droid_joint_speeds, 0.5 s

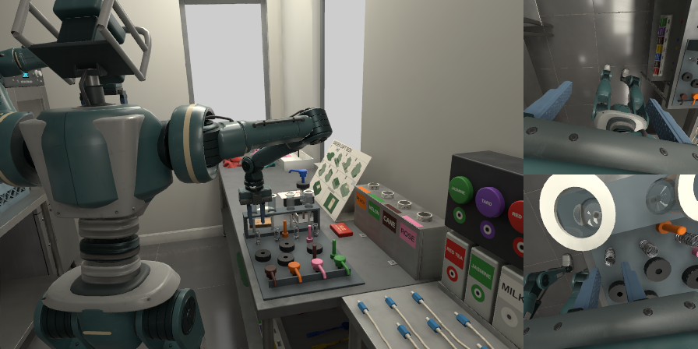R joints 96 60 -124 110 81 -62 36, 400 -299 102, 1 -1 -100, 26 -97 1, 32. L joints 142 41 -102 112 134 -97 70, 322 144 487, 0 0 -100, 0 -100 0, 110. Torso joints 475. Base. Camera -707 -430 595, 96 9 -28, 8 -100 -5

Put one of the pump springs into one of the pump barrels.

[-0.17, -0.08, -0.01, -0.12, -0.09, 0.14, 0.03, 0.71, 0.00, 0.00, 0.00, 0.00, 0.00, 0.00, 0.00, 0.00, 0.000, 0.000, 0.000, 0.000]
